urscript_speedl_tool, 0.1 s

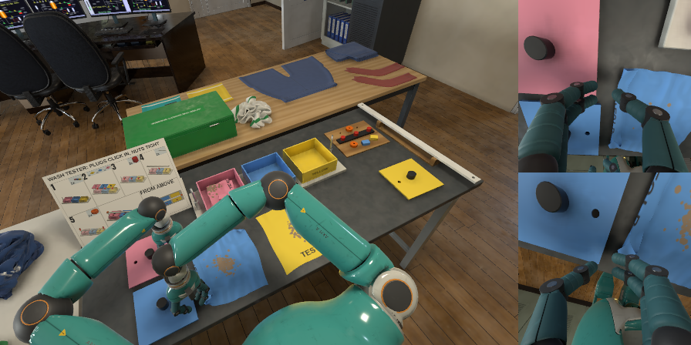R -258 787 259, 0 100 -8, 69 6 72, 20, tips 0 -19 145, 12 18 147, -12 18 147. L -342 785 434, -2 100 4, 90 0 43, 20, tips 0 19 145, 12 -18 146, -12 -18 146. Base. Camera 850, -6 71 70, 100 9 0

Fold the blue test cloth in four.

speedl(in_tool([-0.001, -0.002, -0.012, 0.00, 0.00, 0.00]), a=5) # right
rq_move(215) # right
set_thumb([0.000, 0.000, 0.000]) # right
set_index([0.000, 0.000, 0.000]) # right
set_middle([0.000, 0.000, 0.000]) # right
speedl(in_tool([0.000, -0.001, -0.012, 0.00, 0.00, 0.00]), a=5) # left
rq_move(214) # left
set_thumb([0.000, 0.000, 0.000]) # left
set_index([0.000, 0.000, 0.000]) # left
set_middle([0.000, 0.000, 0.000]) # left
set_base([0.000, 0.000, 0.00])
